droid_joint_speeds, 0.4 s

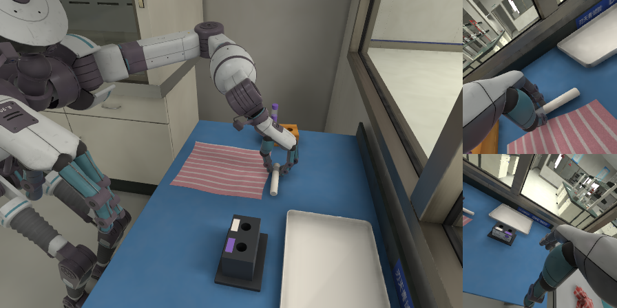R joints 143 75 -69 129 86 -94 53, 582 -313 1107, 0 0 -100, 100 0 0, 119, tips 21 -14 152, 34 130 154, 9 130 155. L joints 136 53 -103 112 58 -71 76, 792 213 844, -1 0 -100, -99 -16 1, 16, tips 22 -38 153, 34 -74 155, 9 -74 155. Torso joints 268. Base. Camera 913 -521 1411, -29 77 -57, 94 35 0

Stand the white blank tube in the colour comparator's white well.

[0.00, 0.00, 0.00, 0.00, 0.00, 0.00, 0.00, 0.00, 0.000, 0.000, 0.000, 0.000, 0.000, 0.000, 0.000, 0.000, 0.000, 0.06, 0.00, 0.07, -0.01, 0.10, -0.07, -0.07, 0.99, -0.001, 0.005, 0.001, 0.002, -0.002, 0.003, 0.000, 0.000, 0.000, 0.000, 0.000, 0.000, 0.000]
